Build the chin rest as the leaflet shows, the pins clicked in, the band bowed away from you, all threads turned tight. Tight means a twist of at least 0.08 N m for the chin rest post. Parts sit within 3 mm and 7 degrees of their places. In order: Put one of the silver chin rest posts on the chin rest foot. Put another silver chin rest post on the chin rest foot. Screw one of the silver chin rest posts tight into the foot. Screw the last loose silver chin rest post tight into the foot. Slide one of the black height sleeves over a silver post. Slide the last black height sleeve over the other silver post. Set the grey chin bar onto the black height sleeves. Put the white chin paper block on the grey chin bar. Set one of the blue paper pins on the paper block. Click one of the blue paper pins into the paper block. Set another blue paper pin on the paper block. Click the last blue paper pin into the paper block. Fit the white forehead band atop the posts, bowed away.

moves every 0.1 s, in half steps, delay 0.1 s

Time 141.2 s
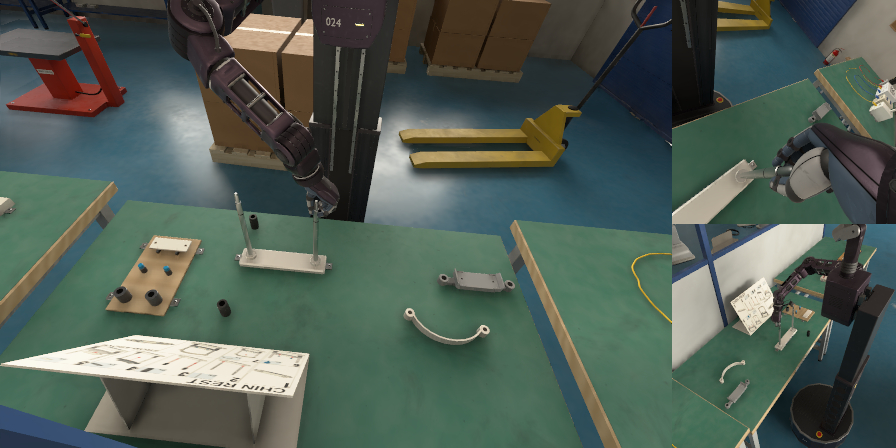C547 R493627380474597498596526509007t512528604i520549605m505547604r492536547l481535543e438541407

R503500504500510500500t502518494i498491497m500493497
Rt503520492i498490496m500492496r500500499
Rt503522491m500491496
Rt502513496i498494498m500495498
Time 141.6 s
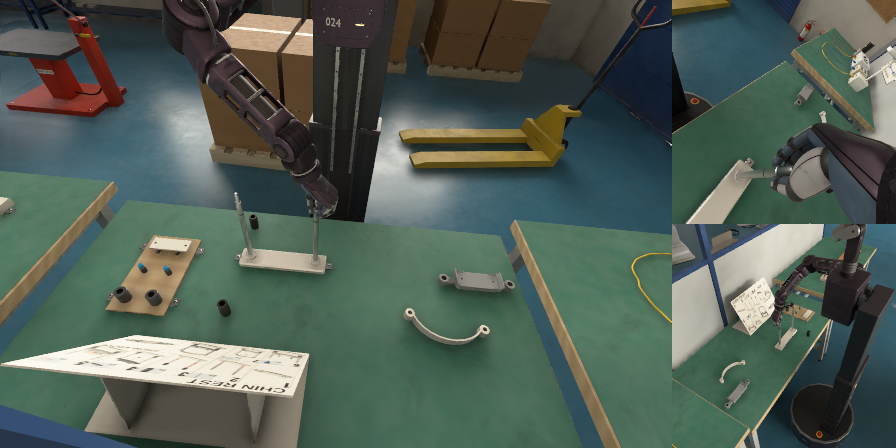C547 R493627380475597503596526491006t512529604i521548605m505547604r492536547l481535543e437540407

Rt500502500i499499500m500499500r500500501
Rt500498500i499502500m500502500r500500501
Rt500496500i500504500m500504500
Rt500494499i500507499m500509500r500500501l500499501
Rt501494500i500507500m500510501
Rt501497500i500504500m500506501r500497503l501498503
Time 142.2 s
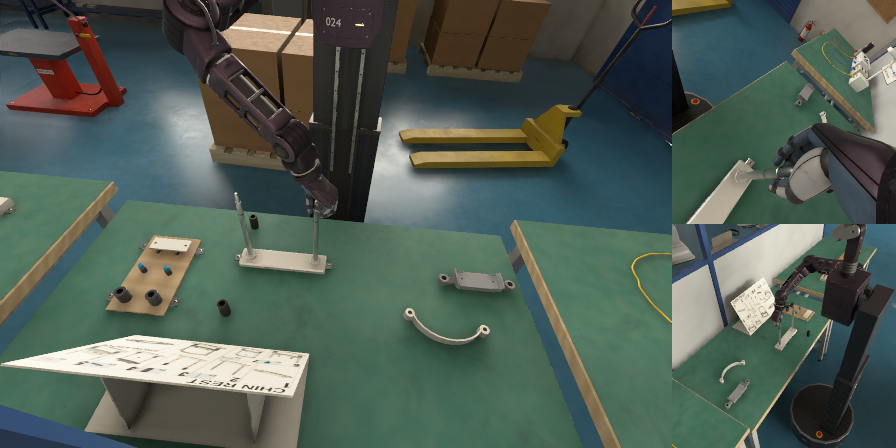C547 R494627381474597503596526491014t512525604i520553605m505551604r492536548l481535543e437540407

Rr500497504l501498503
Rr500499503l501499504
Rr500500502l500500503
R503500504500492500500r500500502
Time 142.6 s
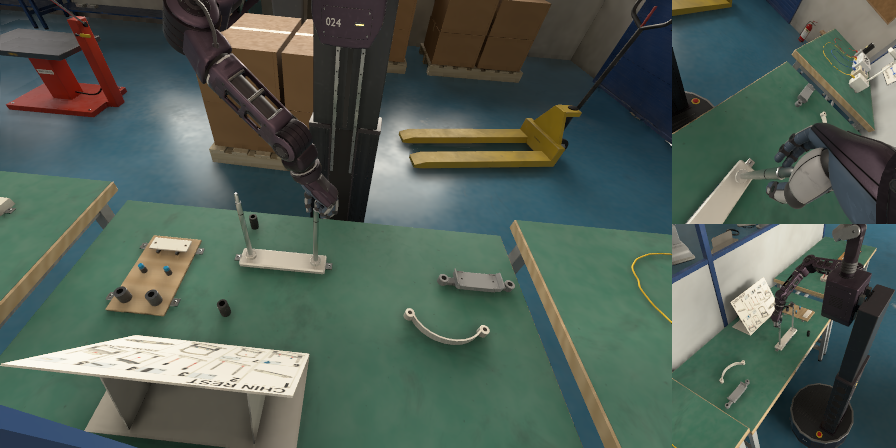C547 R494627381474597502596526492022t512522604i520557605m505557605r492533552l482532547e437540407

R503500504500474500500
R503500504500446500500r500500502l500500501
R502498505499412502500
R502498505499388502500r500501502
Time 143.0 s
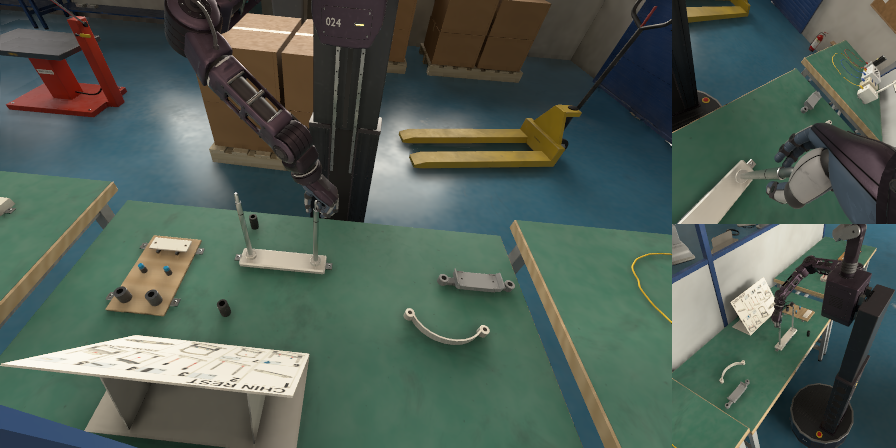C547 R493628381474597498596526508022t513522604i520557605m505557605r492533554l482533549e438541407

R502498505500378500500
R500500504500376500500
R498500504500374500500
R498500504500376500500
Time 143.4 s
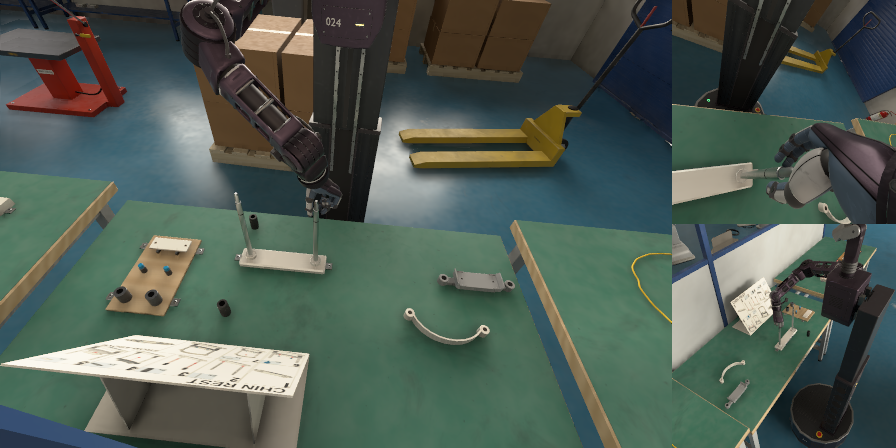C547 R493627381483597481563526573022t513522604i520557605m505557605r492534556l482533550e445545405

R499498502500376500500
R497498501500376500500
R497500501500376500500
R498500499500378500500
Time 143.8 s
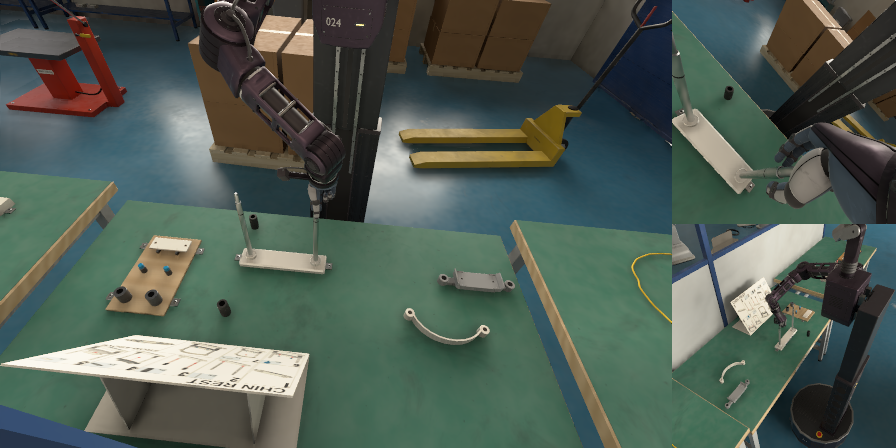C547 R493627381504597474487526596022t513522604i520557605m505557605r492534556l482533550e453544403

R498498499500376500500
R499498497500378500500e516472490
R501500498500378500500
R502500496498376499500
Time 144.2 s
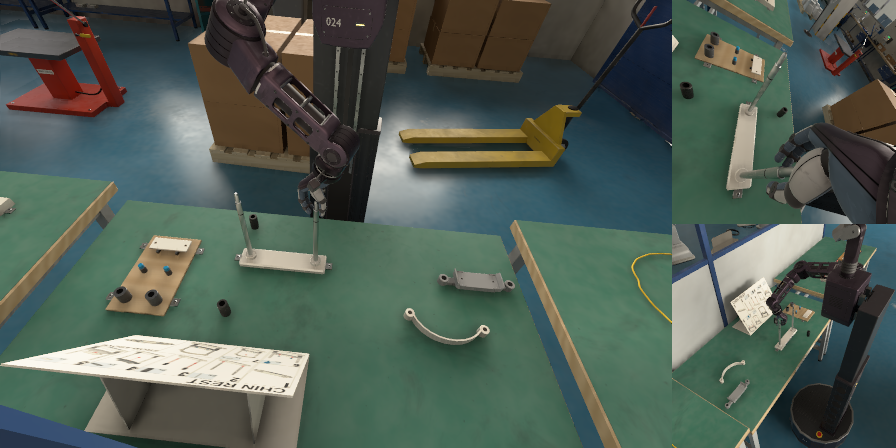C547 R493627381521597486421526556022t513522604i520557605m505557605r492534556l482533550e457541401

R501498498500376500500
R501498498500376500500
R503500499500378500500e469494505
R504500497500378500500e444514515
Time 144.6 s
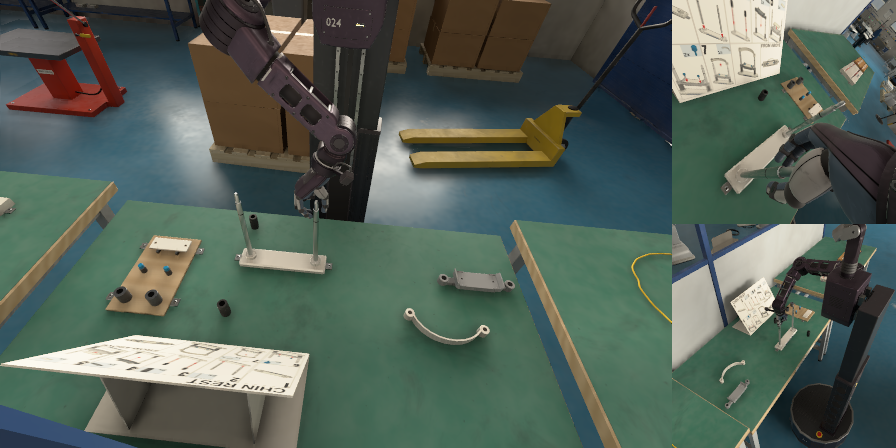C547 R493627381525597507406526477022t513522604i520557605m505557605r492534556l482533550e457535400

R504500500500376500500e431524522
R504498497498378499500e442508518
R507500499498378499500e449502517
R507500499500378500500e454502517
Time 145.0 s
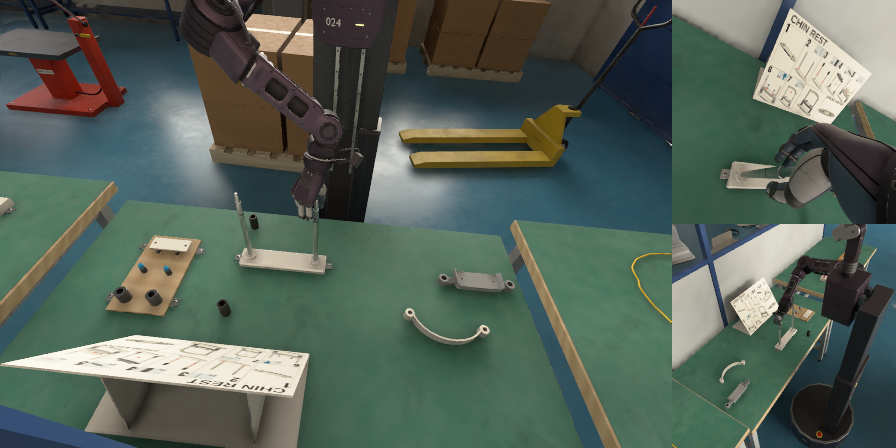C547 R493627381513596523453526416022t513522604i520557605m505557605r492534556l482533550e446538403

R506500501500376500500e453502519
R504498502498392499500e463502516
R504498502498436499500
hold
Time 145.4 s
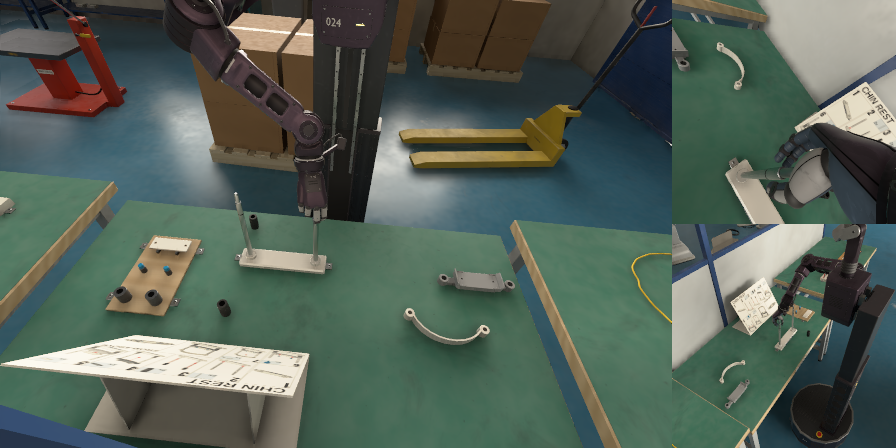C547 R493628381493597525528526408022t513522604i520557605m505557605r492534556l482533550e438538406

hold
hold
Rt500503500i499497500m500496500
Rt500505500i499496500m500495500
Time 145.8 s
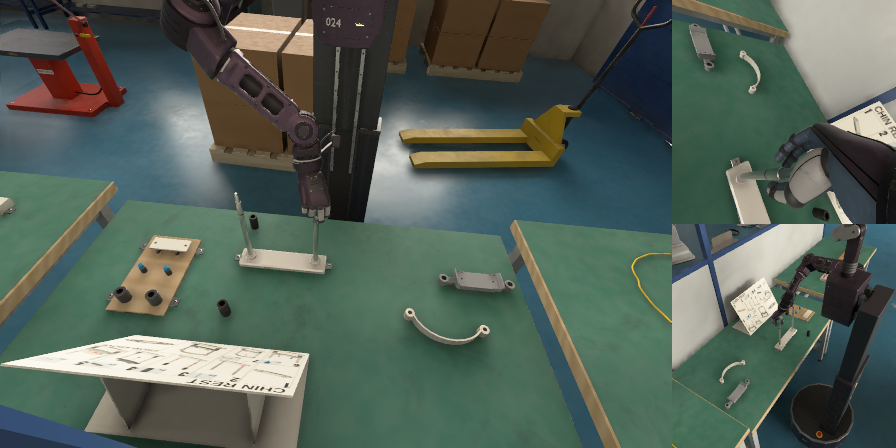C547 R494627380490597524538526411022t513522604i520557605m505557605r492534556l482533550e438537406

Rm500495500
Rt500504500i500496500m500495500
Rt500504500i500496500m500496500
Rt500504500i500496500
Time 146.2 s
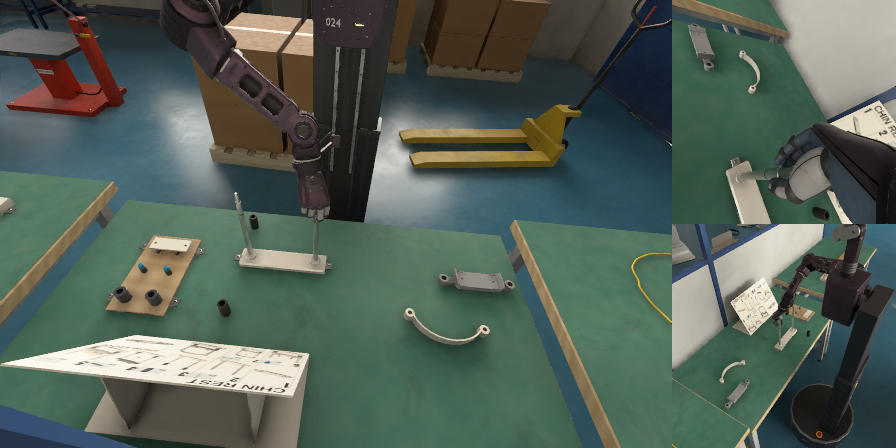C547 R493627380490597524538526411013t513526604i520553605m505551605r492534556l482533550e438537406

Rt501510497i499497499m500495498r500500499
Rt502520492i499493497m499490495r500500497l501501498
Rt503525489i498491496m499487493
Rt502522490m499488493
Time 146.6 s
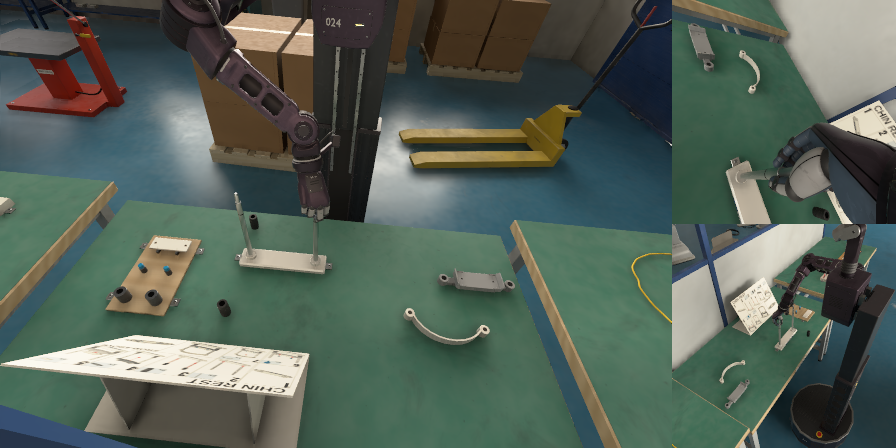C547 R493627380490597524538526411008t513529604i519549605m505550606r492534555l482533549e438537406

Rt502523490i499491497m500486493r499500498l500500498
Rt502522490r499500498
Rt501522491i499492497r500500498l500500498
Rt501523490i498492497r500500498l500500498
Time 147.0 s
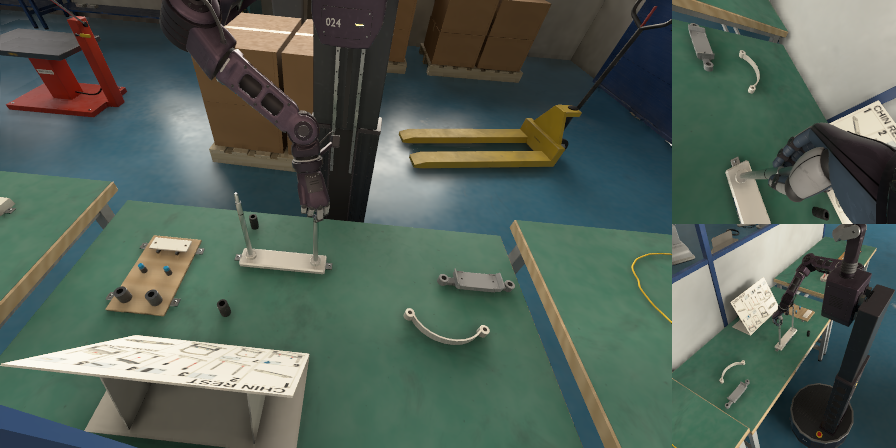C547 R493628380490597524537526411007t514529604i520548604m506550606r491534552l482534547e438537406

Rt500518493i498494498m498489495r500500498
R504498502500516500500t500519492r500500498l500501498
R504498502500536500500t500520492m498488494r500501498
R499500502500568500500t500516494i499496498m499489495r500501498
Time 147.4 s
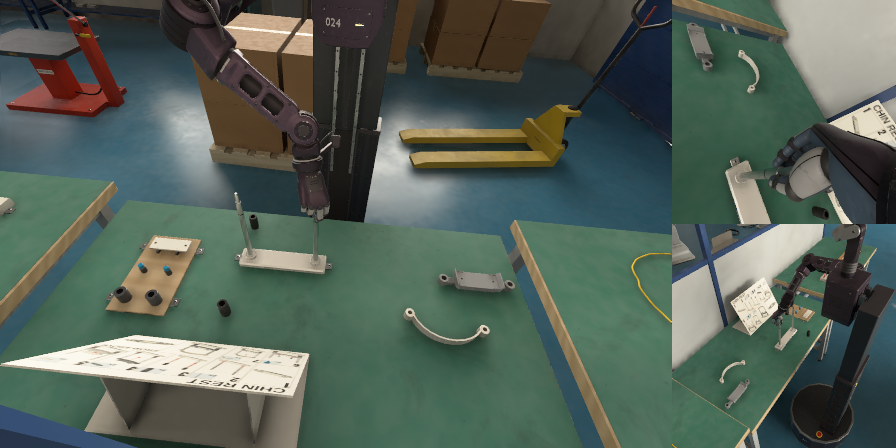C547 R493627380491597524535526410007t513529604i520548605m506550606r492534549l482534544e438538406

R499500502502596501500t501518493i499495498m499488494l500501499
R497500501502614501500t502519492i499494498m499487494r500501499
R498500504502618501500t502521491m499486493e537516489
R498500504500618500500t502522491i499493497e555484474
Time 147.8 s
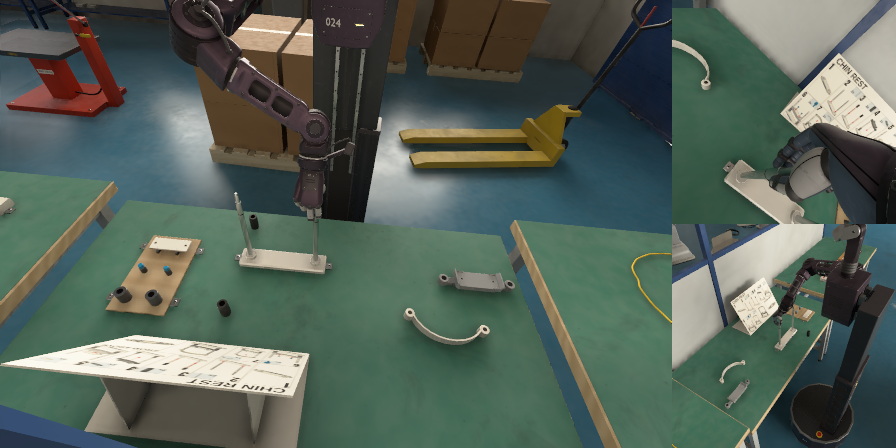C547 R493627380505597525480526406007t513529604i519548604m505550606r492535548l482535543e439545408

R498500504500618500500r500501499e558478473
R499500506500618500500t502521491e559476475
R499500506502618501500i499495498e554478480
R501500507502618501500t506518493i499497499m499486493e551478483
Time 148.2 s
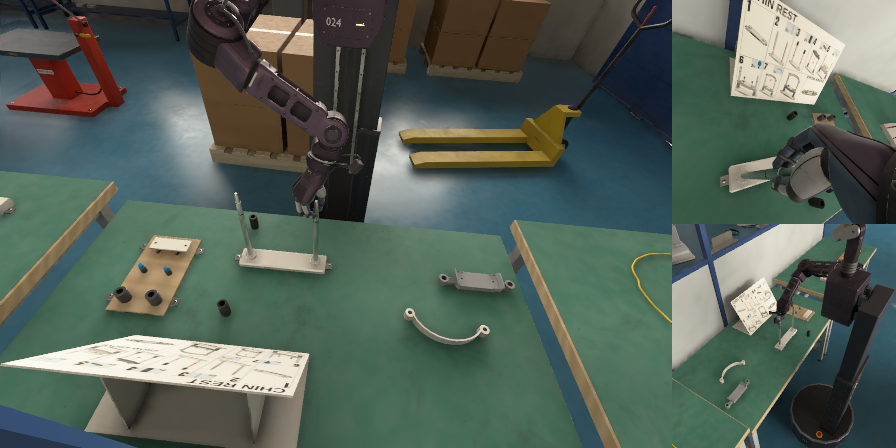C547 R493628380522597514418526448007t509529604i520547604m506551606r492536547l482535543e449542403

R500498509500618500500t508520492i499497499m498484492e536494491
R502498510500618500500t510520492m498485493e528496493
R505498509500618500500t511517494i499498500e516504499
R506498505501616498500t512513496i499499500m499489495e504510502
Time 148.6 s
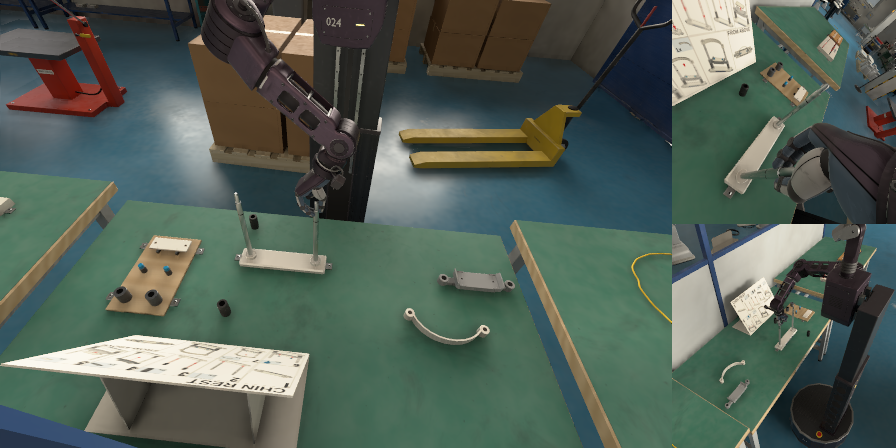C547 R493628381525597494406526522005t507530603i520547604m505550606r492536547l482535543e457539401

R505498503501616498500t512514495i499496498m498488494
R503500499500618500500t511512496m499495498
R501500498500616500500t510509497i498491497m500500501
R499500497500582500500m500500501
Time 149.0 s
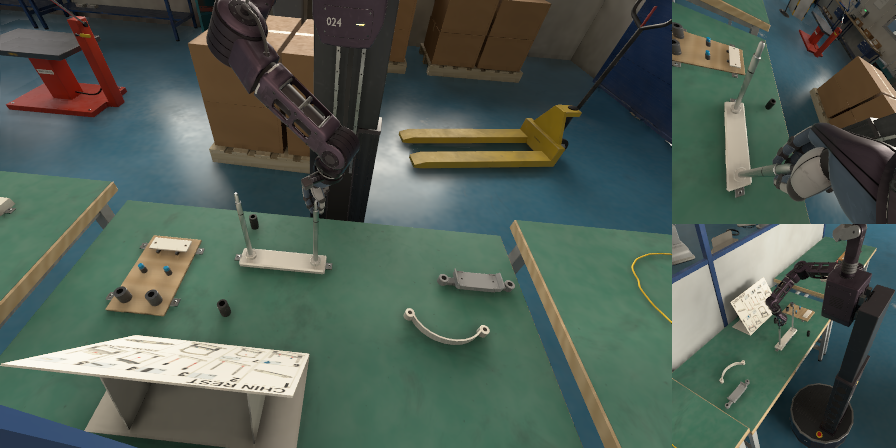C547 R494628382513597478450525583000t509533603i521551605m505542602r492536547l482535543e457542402

R495500497498542499500t505509497i498494498m500499499
Ri499494498m500498499
Rt505507498
Ri499495499m500498500
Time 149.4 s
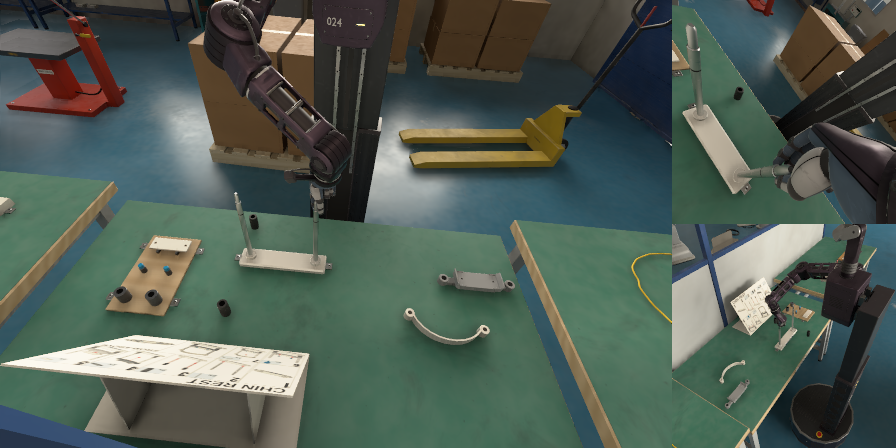C547 R494628382505597475484525595000t508534602i520549605m505543603r492536547l482535543e454544402

Rt504504499i499497499m500499499
Rt501501500i500499500m500500499
Rt500498500i500502500m500502500
Rt501496500i500504500m500504500
Rt502491501i500508500m500510501r500499501l500499501
Rt506489501i500508500m500510501l500500502
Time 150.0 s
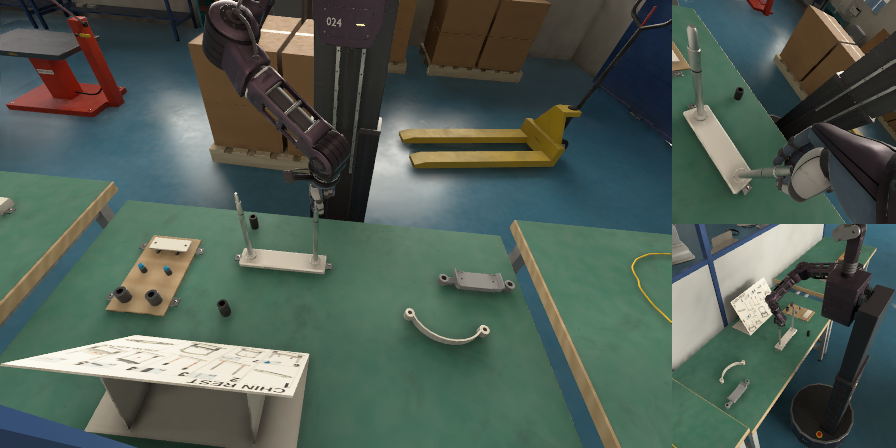C547 R494628381505597475484526595003t506532602i520551605m505545603r492536547l482535543e454544402

Rt507489501i500504500m500509501r500498505l500499503
Rt505494501m500505501r500499503l501498505
Rt502498501r500499506
Rl500500502
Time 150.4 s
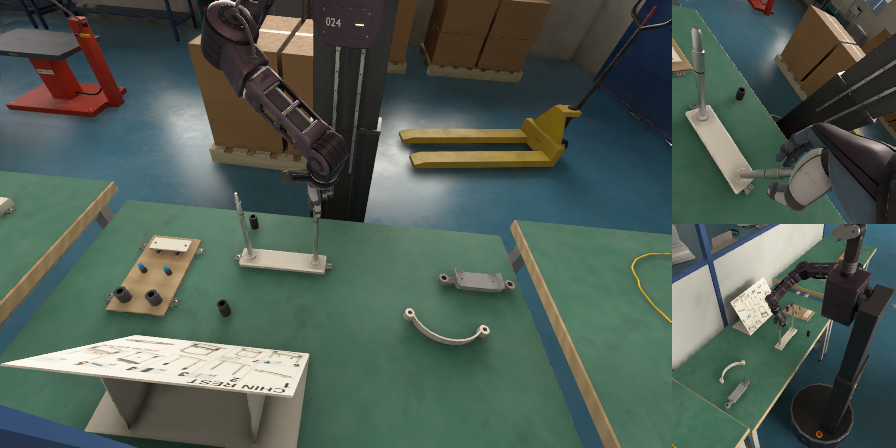C547 R493628381505597475484526595024t512520604i520558605m505556604r492534550l482534546e454544403

R500498500501500494500t500501500r500500504l500500501
R497498501507498477500l500500501
R496500500510498461500
R493502501513496451500l500500501
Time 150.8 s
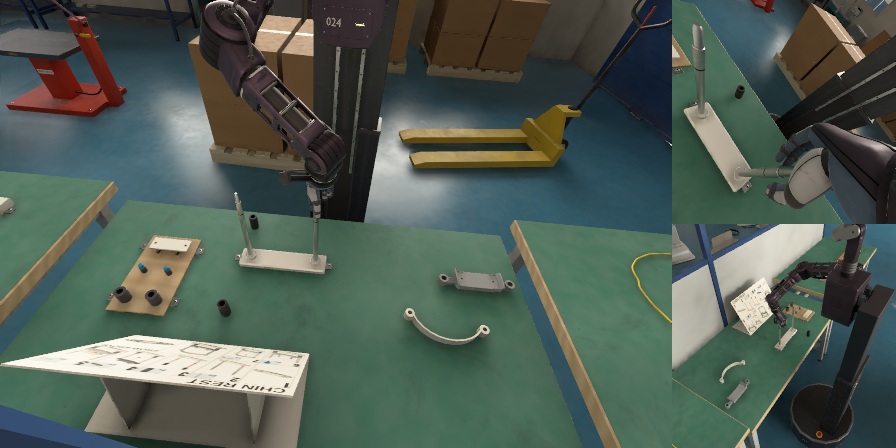C547 R493627381510597476485525596024t513521604i520558605m505557605r492534555l482533549e451544403

R491502500511496450500e456518521
R494502499512494448500e469522518
R496502498511494450500
R497504501513494451500e489530517
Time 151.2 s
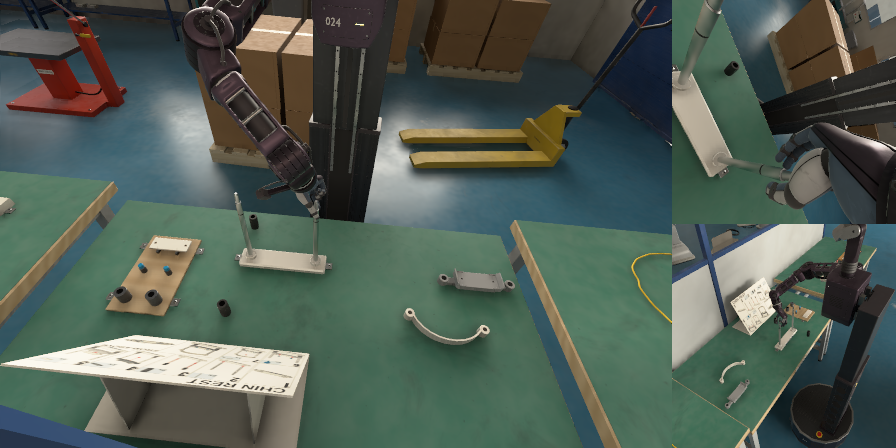C547 R493628381542589485490521597024t513521604i520558605m505557605r492534555l482533550e443548407

R494504499511496454500e504526506
R496504498510496461500r500499500
R500504500509494469500e521522502
R505504504510494471500e537502487
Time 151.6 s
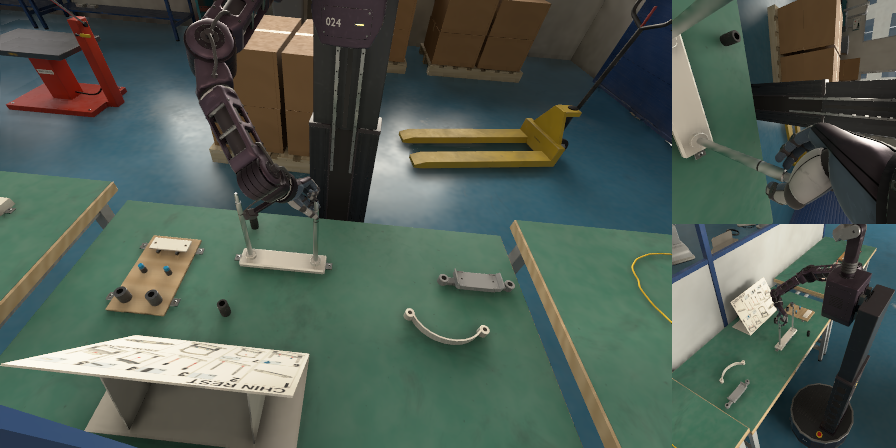C547 R492628381568573493493516598024t513521604i520558605m505557605r492534556l482533550e442554410

R502502501505496480500e538486481
hold
hold
hold
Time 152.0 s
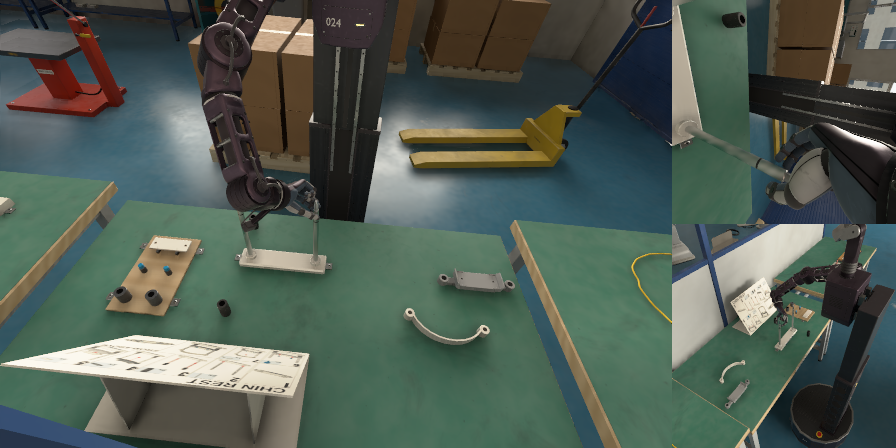C547 R492628381578563498492513599024t513521604i520558605m505557605r492533556l482533550e448553407

Rt500504500i500496500m500496500
hold
Rt500504500i500496500m500496500
Rt500504500i500496500m500496500
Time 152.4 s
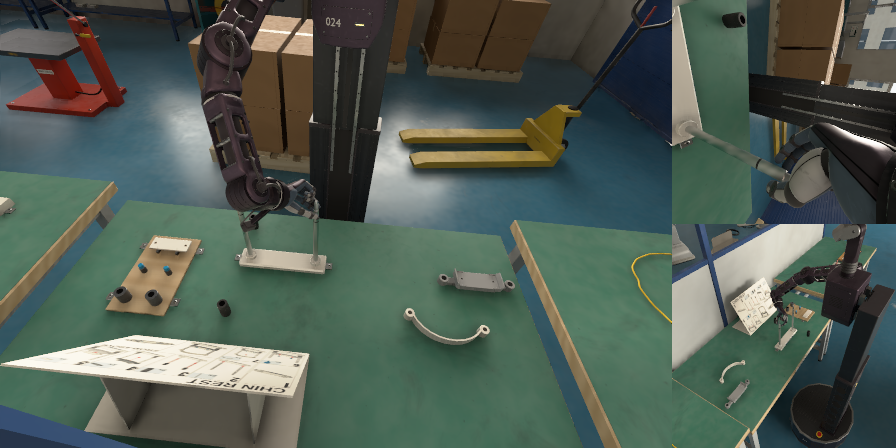C547 R492628381578563498492513599019t513523604i520555605m505555605r492533556l482533550e448553407

Ri500496500m500496500
Rt500504500i500496500m500496500
Rt500504500i500501500m500496500
Rt500499500i500501500m500495500
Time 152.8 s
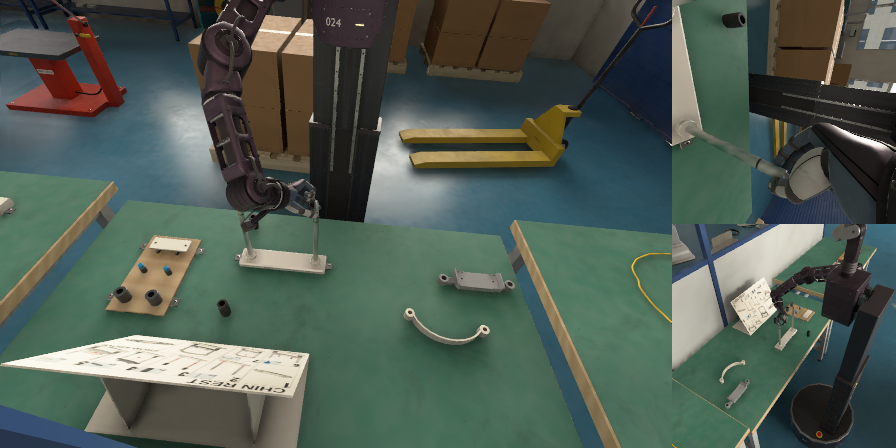C547 R492628381578563498492513599011t513527605i520551606m505550605r492533556l482533550e448553407

Rt500509497i499494498m500496498
Rt503525489i498486495m499489494r500500498l501500498
Rt504531485i497483494m499486492
Rr500500497
R504498502500504500500t503530485i497484494m500486492l500500498
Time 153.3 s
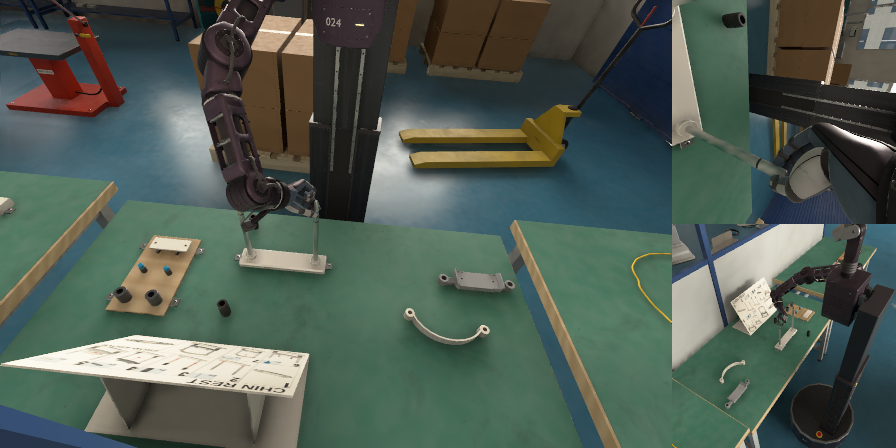C547 R492628381578563498492513599007t513529604i520550605m504548605r492533554l482533548e448553407

R503498504500518500500t504531484i498484493r500500498
R504498506500534500500t505534480i498481491m500484490r500500498l500500498
R504498506500542500500t506537477i498480490m499482489r500500498l500500498
R504498506500544500500t506539474i497480490m498481488r500500498
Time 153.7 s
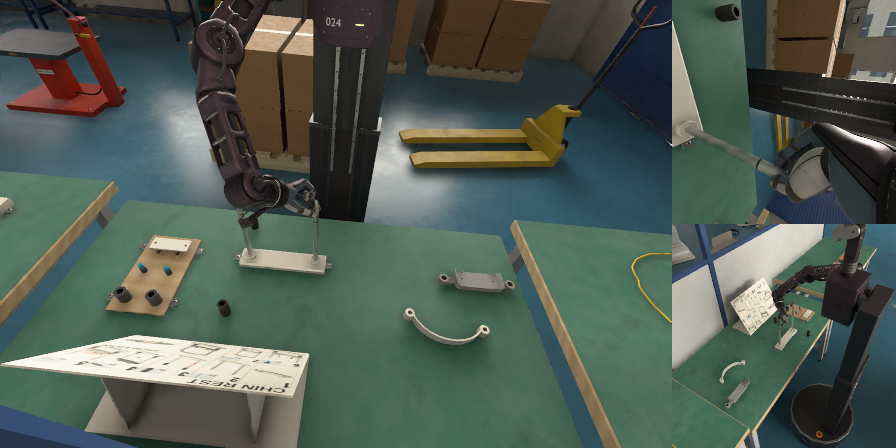C547 R492628381577563490502513599007t513529604i519549605m506548605r492533552l482533546e443552409

R504498506498544499500t506540474i495482491m498482489r500500498l500501498
R505498504498544499500r500501498
R505498504498544499500t507540474
R505498504500544500500e460494523
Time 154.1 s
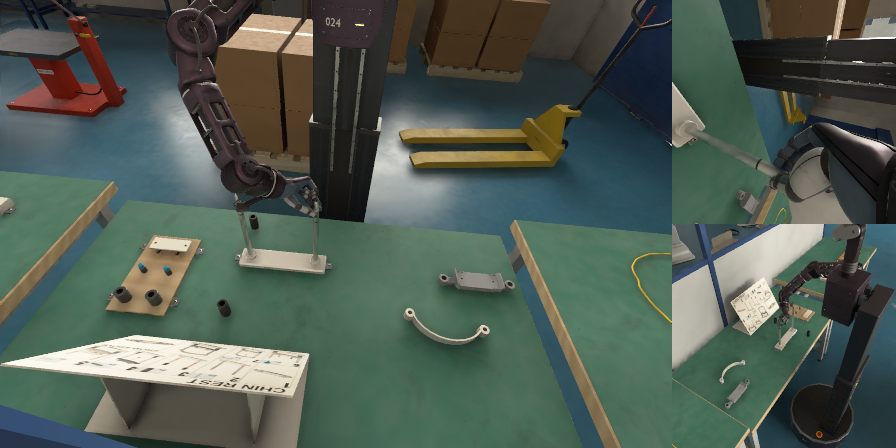C547 R492628381570563468531513594006t512529604i519548604m506547604r492533549l482534544e432550413

R505498504498544499500
R505498504498542499500r499501499l500501499
R505498503498542499500
R505496503500540500500
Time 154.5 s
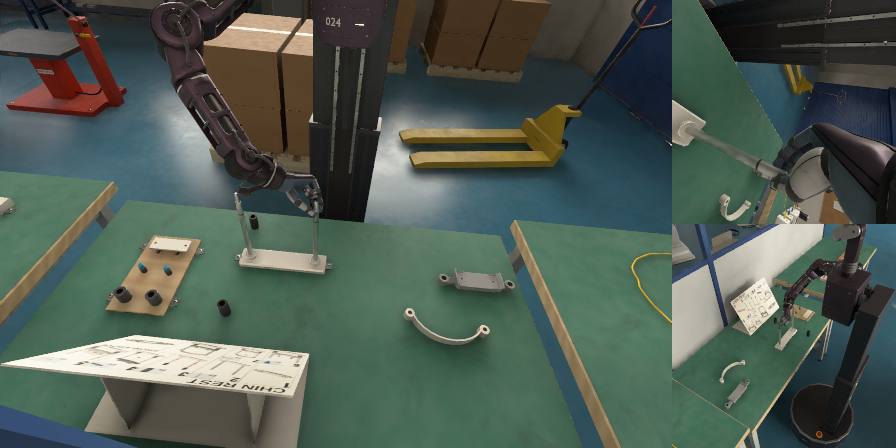C547 R493628382558563449557513581006t511528604i519547604m506547604r492534548l482535543e424549418

R504496502498526499500t510541473i497484493r500501499
R503496499498512499500
hold
hold
